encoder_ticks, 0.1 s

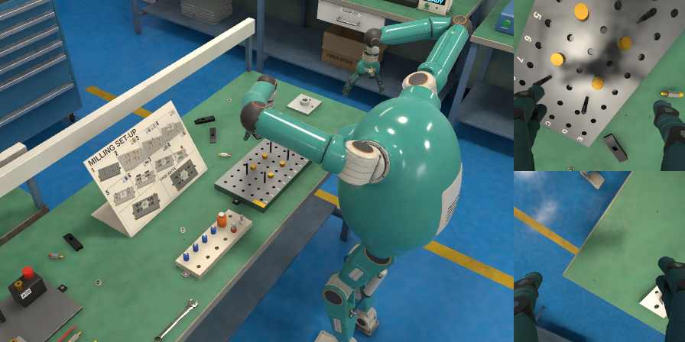R joints 84 115 -78 132 105 -78 -4, 284 -398 191, 1 1 -100, 78 63 1, 126, tips 0 -75 146, 12 74 147, -12 74 147. L joints 103 33 -91 82 -78 76 98, 481 17 124, 0 0 -100, 86 51 0, 125, tips 0 72 147, 12 -70 148, -12 -70 148. Torso joints 486. Base. Camera -370 1297 1311, 43 -62 -66, -82 -58 1
3002,3352,1162,3547,3238,1166,2006,126,0,-75,146,12,74,147,-12,74,147,3215,2427,1015,2986,1157,2909,3164,125,0,72,147,12,-70,148,-12,-70,148,486,0,0,2048

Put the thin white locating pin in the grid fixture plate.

3002,3352,1162,3547,3238,1166,2006,126,0,-75,146,12,74,147,-12,74,147,3215,2427,1015,2986,1157,2909,3164,126,0,75,145,12,-74,147,-12,-74,147,486,0,0,2048
